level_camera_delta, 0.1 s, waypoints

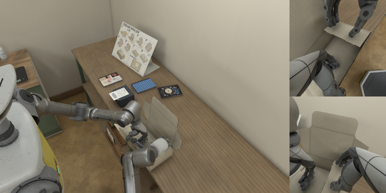R 54 947 596, -11 90 43, 83 -15 53, 56, tips 13 14 134, 24 86 136, 7 86 135, -11 87 131. L -67 1019 662, -48 85 -21, -85 -51 -15, 68, tips 11 -7 134, 24 -90 136, 7 -92 134, -12 -91 131. Base. Camera 1056, 0 70 71, 100 1 0

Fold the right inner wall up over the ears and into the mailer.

R498501502495484507494t501507500i500497500m500500499r500500500 L497508500499500503505t500499500i501494500m500494501r500499500 B500500500
